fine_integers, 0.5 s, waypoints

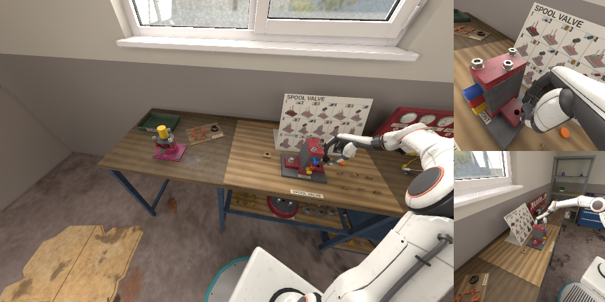R 702 74 107, -25 23 -94, 70 72 -1, 22, tips 22 44 177, 33 87 178, 9 88 179, -14 61 80, -31 59 72. Base. Camera 8 203 687, 56 40 -73, 58 -82 0
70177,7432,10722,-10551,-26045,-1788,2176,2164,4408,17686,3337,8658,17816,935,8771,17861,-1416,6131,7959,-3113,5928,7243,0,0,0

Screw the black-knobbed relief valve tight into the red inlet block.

69331,8466,10221,-10602,-26130,-1650,680,2256,5649,17371,3231,8070,17680,899,8126,17608,-1435,6171,7923,-3012,5840,7301,7,-1,0
